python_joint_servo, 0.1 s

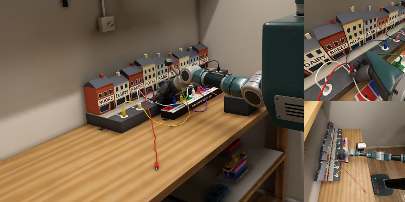R joints 45 26 -10 49 31 -38 54, 789 -353 64, 54 48 -69, 65 -76 -2, 0, tips 16 37 124, 16 57 126, 6 45 62, -10 43 55, -22 42 50. Torso joints 693. Base. Camera -160 753 550, 63 -71 -32, -77 -64 -8
arm.servo_j([0.782, 0.446, -0.170, 0.856, 0.533, -0.666, 0.946])
arm.gripper.move(0.000)
arm.move_thumb(0.016, 0.037, 0.124)
arm.move_index(0.016, 0.057, 0.126)
arm.move_middle(0.006, 0.045, 0.062)
arm.move_ring(-0.010, 0.043, 0.055)
arm.move_little(-0.022, 0.042, 0.050)
torso.move(0.693)
base.move(0.000, 0.000, 0.000)

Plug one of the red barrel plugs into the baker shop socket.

arm.servo_j([0.778, 0.448, -0.168, 0.876, 0.526, -0.681, 0.956])
arm.move_thumb(0.020, 0.071, 0.107)
arm.move_index(0.023, 0.022, 0.107)
